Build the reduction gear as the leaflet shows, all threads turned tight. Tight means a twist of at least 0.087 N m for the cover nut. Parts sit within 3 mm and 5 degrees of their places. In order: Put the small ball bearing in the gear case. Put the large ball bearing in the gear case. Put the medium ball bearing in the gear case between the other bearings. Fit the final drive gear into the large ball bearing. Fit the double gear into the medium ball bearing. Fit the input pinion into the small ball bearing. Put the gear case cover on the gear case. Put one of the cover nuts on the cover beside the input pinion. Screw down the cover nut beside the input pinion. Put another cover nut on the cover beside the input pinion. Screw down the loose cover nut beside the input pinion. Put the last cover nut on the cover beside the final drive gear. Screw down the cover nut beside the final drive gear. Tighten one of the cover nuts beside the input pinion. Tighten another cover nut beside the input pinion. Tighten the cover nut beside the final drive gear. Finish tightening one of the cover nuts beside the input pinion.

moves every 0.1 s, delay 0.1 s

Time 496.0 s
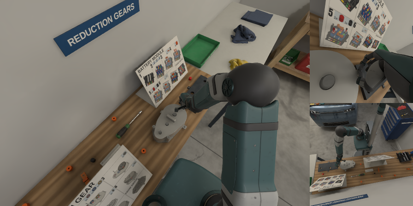C559 R539695359500600502497498600000t514535607i521554609m507544572e546562294 E538559

hold
Rt503500500i499500500
Rt503499499i499503499
Rt502498499i499505499
Rt500498499
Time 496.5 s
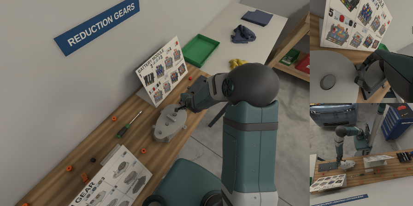C559 R539695359500600502496498600001t519534606i519556608m507544572e546562294 E538559

Rt495499500i504502500
Rt491501500i508499500
Rt489502500i508497500
Rt493503500i505496500
Rt498504500i500495500
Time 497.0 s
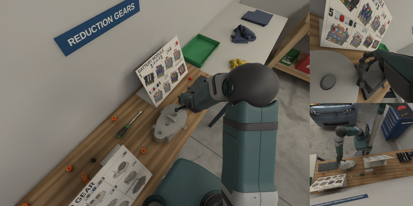C559 R539695359500600502497498600002t510534606i526557608m507544572e546562294 E538559

Rt503506500i497493499
Rt505506499i496493498
Rt505504499
Ri497496498
Rt506503498
Ri496497497
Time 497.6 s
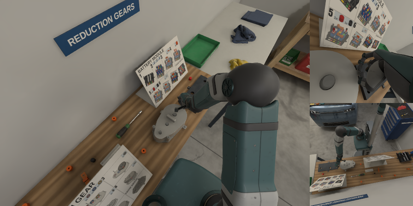C559 R539694359500600502497498600000t510537606i525553609m507544572e546562294 E538559

R500501499t507503498
Rt507503498i496497497
Rt507504497
Rt507504497
Ri500496498
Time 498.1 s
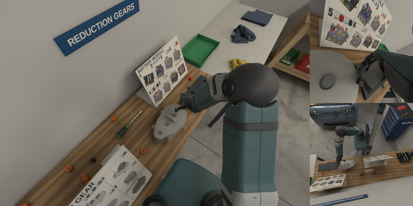C559 R539695359500600502497498600000t515535607i520555608m507544572e545562294 E538559

Rt503499500i500501500
Rt502498500i499504500
Ri499505500
Rt497498500i502504500
R501499500t492500500i506500500
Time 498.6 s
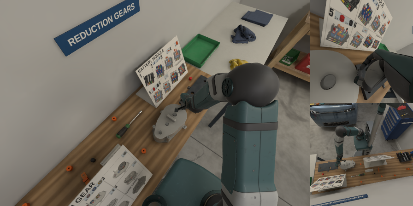C559 R539695359500600502496498600003t520533606i518558608m507544572e546562294 E538559

Rt489501500i509497500
Rt491502500i506496500
Rt496503499i502495499
R500500500t502505499i499494498
Rt505507499i497493498
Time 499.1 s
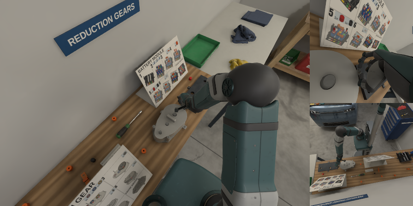C559 R540695359500600502497498600000t508534606i527556608m507544572e546562294 E538559

Rt505505500i496495499
hold
Rt505503499
Rt506503498i497496497
hold
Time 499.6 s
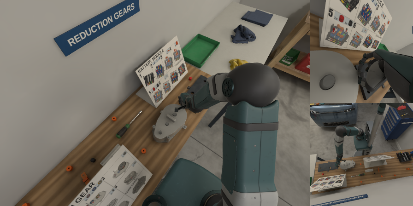C559 R539694359500600502497498600000t510537607i524553609m507544572e546562293 E538559

Rt507503498i497497497
Rt508503497i497496497
hold
Rt507504497
Rt504500500i499501500
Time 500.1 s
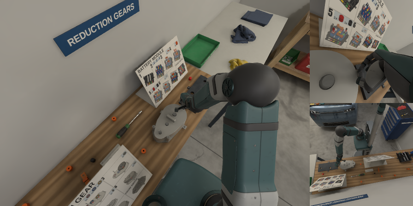C559 R539694359500600502497498600000t515535607i519555609m507544572e545562294 E538559

Rt503499499i500504500
Rt502498499i499505499
Rt499498500i501504500
Rt494499500i505501500
Rt490501500i508498500
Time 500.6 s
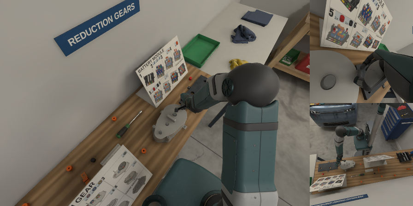C559 R539695359500600502496498600004t520533606i518559608m507544572e546562294 E538559

Rt490502500i508497500
Rt494502500i504496500
Rt500504500i500495499
Rt504506499i497493498
Rt505506499i496493498
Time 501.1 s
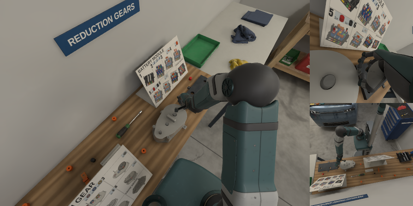C559 R539695359500600502497498600000t509535606i527555608m507544572e546562294 E538559

Rt504504499i497496499
Ri496496498
Rt505503498
Rt506503498i496496497
Rt507503498i497496497
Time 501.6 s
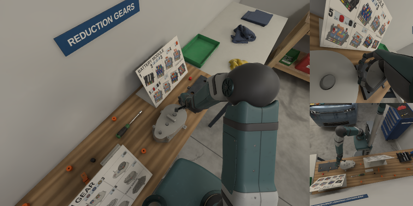C559 R539694359500600502497498600000t511537607i524553609m507544572e546562294 E538559

Rt508504498i497496497
Ri498496497
Rt506505497
hold
Rt503499499i499502500
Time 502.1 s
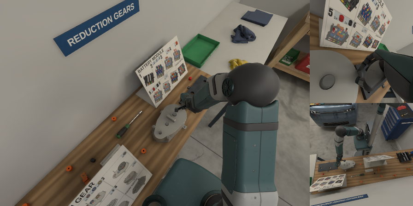C559 R539694359500600502497498600000t517535607i519555609m507544572e545562294 E538559

Rt502498499i499505500
Rt501497499
Rt496498500i503503500
Rt492500500i507499499
Rt489502500i509497499
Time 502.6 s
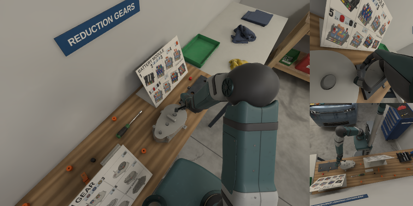C559 R539695359500600502496498600005t519533606i519559609m507544572e546562294 E538559

Rt492503500i506496499
Rt497504500i501495500
Rt502505499i497494499
Rt505506499i496493498
Rt505504499
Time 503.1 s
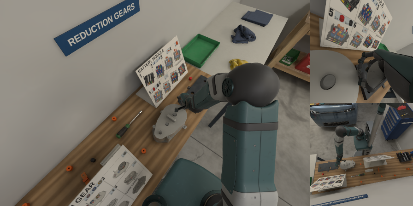C559 R539695359500600502497498600000t509537606i526553608m507544572e546562294 E538559

Ri497496498
Rt505503499
Rt506502498i496496497
Rt507502498i496496497
Ri496496497
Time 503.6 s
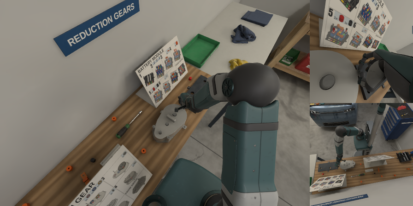C559 R539694359500600502497498600000t511536606i524554609m507544572e546562293 E538559

Rt507504498
Rt507505498
Ri499496498
Rt503500499i499501499
Rt502498499i498504500
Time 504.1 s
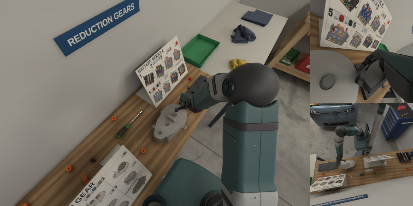C559 R539695359500600502497498600000t518535607i519555609m507544572e546562294 E538559

Ri499505499
Rt498498500i501504500
Rt493499500i505501500
Rt490501500i509498500
Rt490502500i508497500
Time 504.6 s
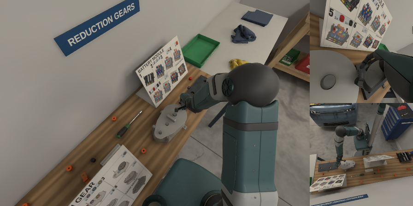C559 R539695359500600502496498600004t515533606i521559608m507544572e546562294 E538559

Rt495503500i504495500
Rt501505500i499494499
Rt505506499i496493498
Rt505505499i496494498
Rt504503499
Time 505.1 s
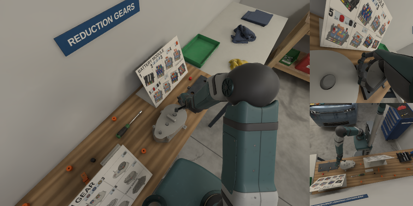C559 R539695359500600502497498600000t510537606i526553608m507544572e546562294 E538559

Rt505503499i497496498
Rt505503498i496496497
Rt506503498
Rt507503498i496496497
Rt507504498i497496497
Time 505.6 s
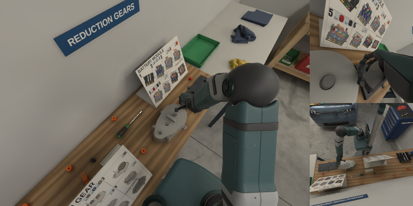C559 R539694359500600502497498600000t512536607i522554609m507544572e546562294 E538559

Rt507504497
Rt505505497
Rt502500499i499500499
Rt502499499i499503499
Rt502498499i499505499
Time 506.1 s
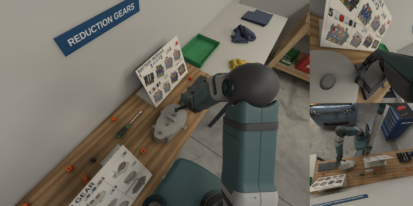C559 R539695359500600502497498600000t518535606i519555609m507544572e546562294 E538559

Rt500498500i500504500
Rt495498500i504502500
Rt491500500i508499500
Rt489502500i508497500
R500500500t493503500i505496500
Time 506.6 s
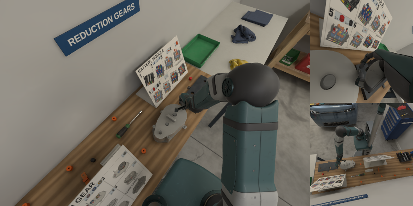C559 R539695359500600502496498600004t513533606i524559608m507544572e546562294 E538559

Rt498504500i500495500
Rt503506499i497493499
Rt505506499i496493498
Rt505504499
Rt505503499i497496498
hold
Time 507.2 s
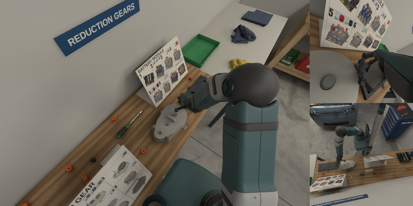C559 R539695359500600502497498600000t510537606i525553609m507544572e546562294 E538559

Rt506502498i496497497
Rt507502498
Rt508503498i497497497
Rt508504498i498496497
hold
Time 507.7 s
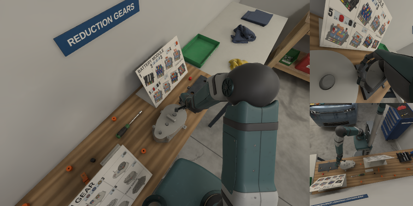C559 R539695359500600502497498600000t513535607i521555609m507544572e545562294 E538559

hold
Rt503499499i499502500
Rt502498499i498505500
hold
Rt497498500i502503500
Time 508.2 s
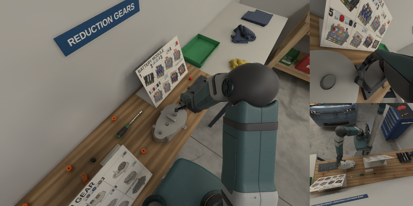C559 R539695359500600502496498600001t519534606i519556608m507544572e546562294 E538559

Rt492500500i506500499
Rt489501500i509497499
Rt491502500i506496500
Rt496503500i502495500
Rt502505499i499494499
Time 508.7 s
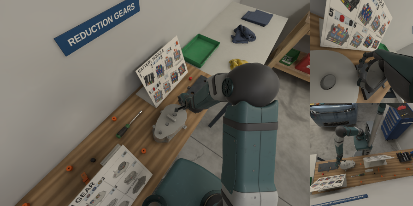C559 R539695359500600502496498600002t510534606i526557608m507544572e546562294 E538559

Rt505507499i497493498
Rt505505499i497495498
hold
R500501500t505503499i496496498
Rt506503498i496496497
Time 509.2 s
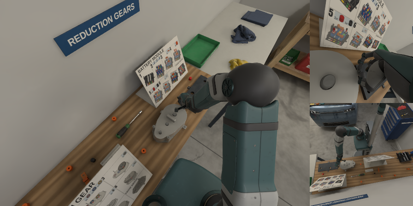C559 R539695359500600502497498600000t510537606i526553609m507544572e546562294 E538559

Rt507502498i496497497
Rt507503498i496497497
Rt508503498
Rt508504498
hold
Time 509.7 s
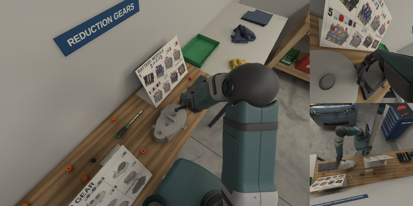C559 R539695359500600502497498600000t513536606i520554608m507544572e545562294 E538559

Rt505504498i500496498
Rt504501499i500500499
Rt503499499i499504500
Rt502498499i499505500
hold
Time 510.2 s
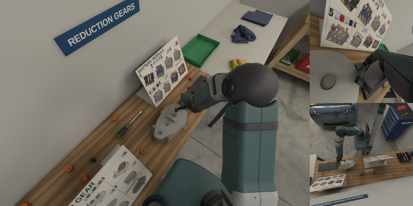C559 R539695359500600502497498600000t519535606i519555608m507544572e546562294 E538559

Rt499498500i500502500
Ri501501500
Rt498500501
Rt500501500i500501500
Rt499500500i499502499m500499502
Rt499499500
Rt499499501
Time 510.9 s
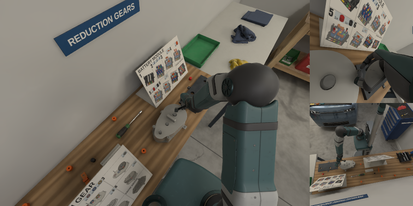C559 R539695359500600502496498600005t518533606i519561608m507544572e546562294 E538559

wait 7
R500501499
hold
R501501500
hold
R500500500
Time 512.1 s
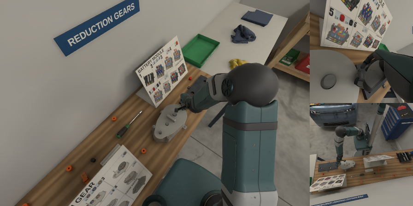C559 R539695359500600502497498600006t518532607i518562607m507543574e546562294 E538559

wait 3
Rt500505499i500495500
hold
hold
Rt500498500i500495500
Ri500495500
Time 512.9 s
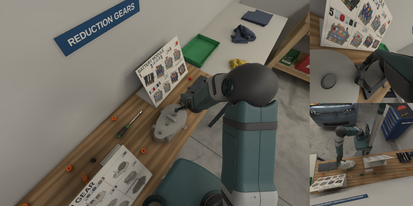C559 R539695359500600502496498600000t517535606i518558608m507543574e546562294 E538559

hold
Rt500500499i500500499
Rt501503498i501498498m500500499
Rm500500497
Rt501504499i501497498
Rt500504499i500496498m500500497
Ri500495498m500500497
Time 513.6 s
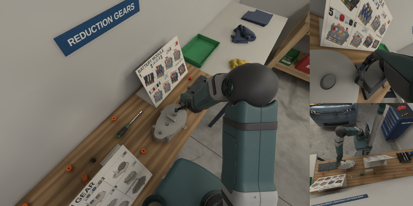C559 R539695359500600502497498600000t518535606i519555608m507543571e546562294 E538559

Rt500504498m500500497
Ri501494497m500500497
hold
Rm500500497
hold
Ri501498498m500500502
Rt500499500i500504500m500500504
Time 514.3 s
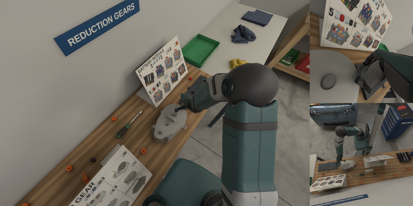C559 R539695359500600502497498600000t518535606i519555608m507544566e546562294 E538559

Rt500498500i501505500m500500505
Rt497498500i503504500
Rt493499500i506500500m500500503
Rt491501500i508497500
Rt493502500i505496500m500500502
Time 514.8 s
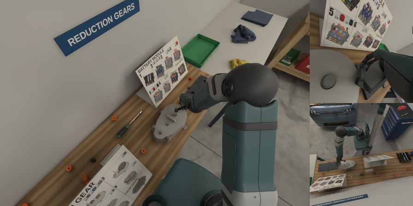C559 R539695359500600502497498600004t515533606i522559608m507543571e546562294 E538559

Rt498503500i502495500
Rt503506499i497493498m500500501
Rt505508498i495492497m500501501
Rt506506499
Rm500500501
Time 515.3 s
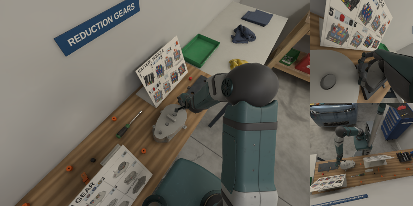C559 R539695359500600502496498600000t510537606i526553608m507543573e546562294 E538559

Rt506504498i497495497
hold
Rt507504497i497495497
Rt507505497i497495497
Rt508505497m500500501
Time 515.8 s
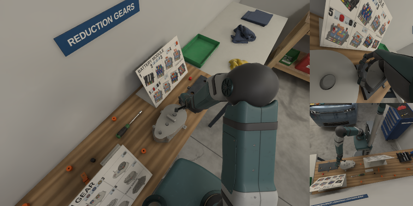C559 R539695359500600502497498600000t511536607i523554609m507544574e546562294 E538559

Ri498494496
hold
Rt502500499i498501499
Rt502498499i499504499
Ri499505499
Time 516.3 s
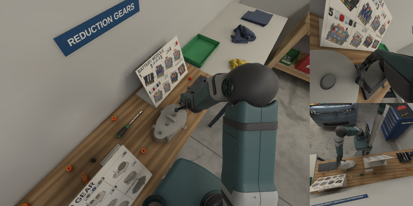C559 R539695359500600502497498600000t517535606i519555608m507544575e546562294 E538559

Rt499498500i502504500
Rt494499500i505501500
Rt491501500i508498500
Rt491502500i507497500
Rt495503500i503496500
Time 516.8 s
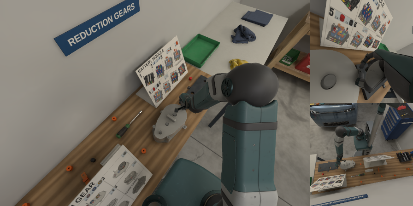C559 R539695359500600502496498600003t513533606i523559608m507544575e546562294 E538559

Rt501505499i499494499
Rt505507499i496492498
Rt506506499i496493498
hold
Rt506504498
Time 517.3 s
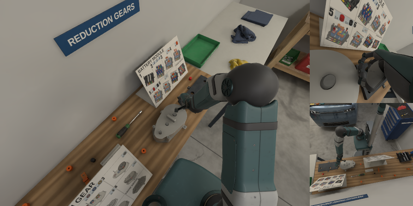C559 R539695359500600502497498600000t510537606i525553608m507544575e546562294 E538559

Ri497495497
Rt507504497
Rt507505497i496495496
Rt508505497
hold
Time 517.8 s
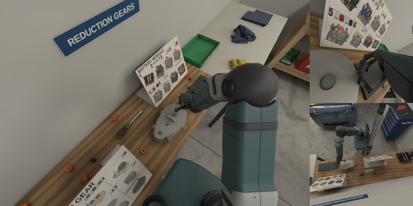C559 R539695359500600502497498600000t512536606i522554609m507544575e545562294 E538559

Ri499494497
Rt503500499i499500499
Rt503499499i499503500
Rt503498499i500505500
Rt500498500
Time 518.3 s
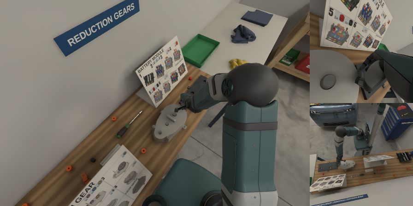C559 R539695359500600502496498600000t517534606i519556608m507544575e546562294 E538559

Rt496499500i504502500
Rt492500500i507499499
Rt491502500i509497500
Rt493503500i505496500
Rt499504499i501494499
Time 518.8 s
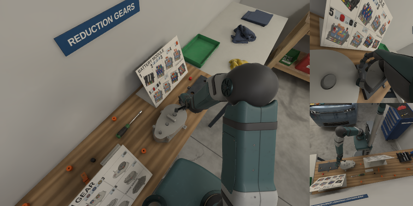C559 R539695359500600502496498600003t512533606i525558608m507544575e546562294 E538559

Rt503507499i496492498
Rt506508498i495492497
Rt505505499
Rt506504498
Ri497495497
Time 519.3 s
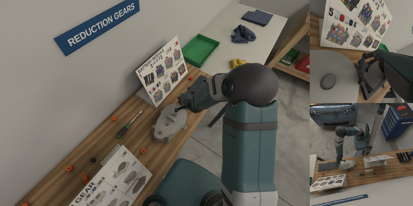C559 R539695359500600502497498600000t510538606i525553608m507544575e546562294 E538559

Rt507504497
Rt507504497i496496496
Rt508505497
Rt508505497i497496497
Rt509505497
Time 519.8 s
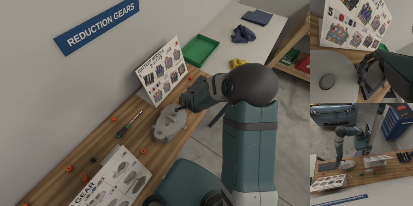C559 R539695359500600502497498600000t511537606i521554608m507544575e545562294 E538559

hold
Rt507498500i499502501
Rt507497499i499505500
Rt506496499i499506500
Rt501498500i502504500
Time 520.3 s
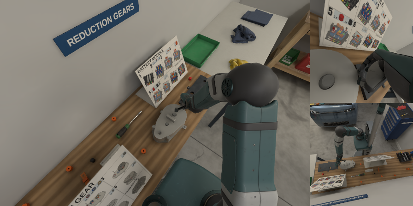C559 R539695359500600502496498600000t515535606i519555608m507544575e545562294 E538559

Rt494500500i506501500
Rt491501500i508498500
Rt492502500i507497500
Rt497503500i503495499
Rt502506500i498493499
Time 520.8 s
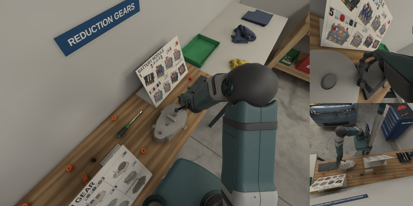C559 R539695359500600502496498600002t510534605i526558608m507544575e546562294 E538559

Rt505508499i495491498
Rt506506499
hold
Ri497495497
Rt507504497
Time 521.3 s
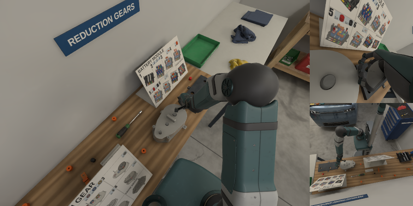C559 R539695359500600502497498600000t510537607i525553609m507544575e546562294 E538559

Ri496495496
Rt508504496
Ri497496497
Rt508505496
Rt508506497
